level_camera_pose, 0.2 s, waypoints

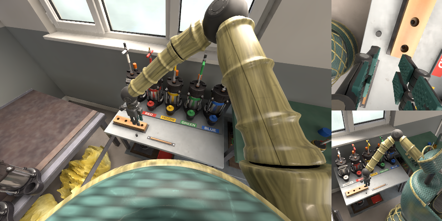R -188 651 456, 0 100 -1, 29 1 96, 32. Base. Camera 821, 0 77 64, 100 0 0
R453663364500600499529501596032 B500500500

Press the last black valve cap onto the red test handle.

R449676360500600500529500596032
